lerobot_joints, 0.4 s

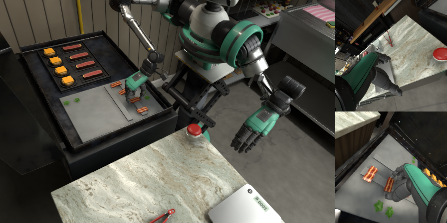R joints 105 22 -115 116 53 -77 111, 431 2 27, 0 0 -100, 99 -12 0, 30, tips 15 15 125, 15 76 125, 6 44 73, -10 40 65, -21 39 59. L joints -7 49 59 122 69 -106 -5, 322 495 194, 0 0 -100, -100 0 0, 96, tips 15 12 123, 21 -106 124, 4 -106 125, -13 -107 122, -28 -104 102. Torso joints 298. Base. Camera 943 668 848, -52 -46 -72, -76 64 14
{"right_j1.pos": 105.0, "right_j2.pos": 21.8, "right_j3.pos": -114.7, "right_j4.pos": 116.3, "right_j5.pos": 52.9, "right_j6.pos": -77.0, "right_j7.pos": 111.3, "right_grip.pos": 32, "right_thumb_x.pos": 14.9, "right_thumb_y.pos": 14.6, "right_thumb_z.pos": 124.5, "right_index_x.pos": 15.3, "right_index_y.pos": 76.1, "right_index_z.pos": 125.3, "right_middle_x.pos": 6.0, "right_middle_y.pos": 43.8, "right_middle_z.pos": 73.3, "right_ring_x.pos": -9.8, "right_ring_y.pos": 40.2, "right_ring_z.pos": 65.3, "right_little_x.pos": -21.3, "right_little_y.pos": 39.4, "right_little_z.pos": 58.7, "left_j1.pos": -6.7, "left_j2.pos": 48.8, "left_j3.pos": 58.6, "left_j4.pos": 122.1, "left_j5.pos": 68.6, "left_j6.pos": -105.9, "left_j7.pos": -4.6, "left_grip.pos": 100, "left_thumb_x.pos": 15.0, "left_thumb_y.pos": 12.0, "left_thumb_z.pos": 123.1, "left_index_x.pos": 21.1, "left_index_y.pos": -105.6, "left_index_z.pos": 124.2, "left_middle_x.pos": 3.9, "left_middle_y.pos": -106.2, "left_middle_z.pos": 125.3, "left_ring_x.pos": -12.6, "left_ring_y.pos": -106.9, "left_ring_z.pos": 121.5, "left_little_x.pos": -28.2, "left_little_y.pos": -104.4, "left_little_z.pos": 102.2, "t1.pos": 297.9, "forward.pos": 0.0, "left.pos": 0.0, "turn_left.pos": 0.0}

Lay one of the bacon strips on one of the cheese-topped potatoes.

{"right_j1.pos": 107.7, "right_j2.pos": 23.4, "right_j3.pos": -113.9, "right_j4.pos": 117.7, "right_j5.pos": 55.5, "right_j6.pos": -77.1, "right_j7.pos": 109.8, "right_grip.pos": 15, "right_thumb_x.pos": 14.9, "right_thumb_y.pos": 21.6, "right_thumb_z.pos": 123.5, "right_index_x.pos": 15.3, "right_index_y.pos": 69.1, "right_index_z.pos": 124.3, "right_middle_x.pos": 6.0, "right_middle_y.pos": 43.8, "right_middle_z.pos": 68.7, "right_ring_x.pos": -9.7, "right_ring_y.pos": 40.4, "right_ring_z.pos": 61.0, "right_little_x.pos": -21.1, "right_little_y.pos": 39.4, "right_little_z.pos": 54.8, "left_j1.pos": -6.8, "left_j2.pos": 48.6, "left_j3.pos": 58.7, "left_j4.pos": 122.3, "left_j5.pos": 68.6, "left_j6.pos": -105.9, "left_j7.pos": -4.6, "left_grip.pos": 100, "left_thumb_x.pos": 15.0, "left_thumb_y.pos": 11.9, "left_thumb_z.pos": 123.1, "left_index_x.pos": 21.1, "left_index_y.pos": -105.6, "left_index_z.pos": 124.2, "left_middle_x.pos": 3.9, "left_middle_y.pos": -106.2, "left_middle_z.pos": 125.3, "left_ring_x.pos": -12.6, "left_ring_y.pos": -106.9, "left_ring_z.pos": 121.5, "left_little_x.pos": -28.2, "left_little_y.pos": -104.4, "left_little_z.pos": 102.2, "t1.pos": 298.5, "forward.pos": 0.0, "left.pos": 0.0, "turn_left.pos": 0.0}
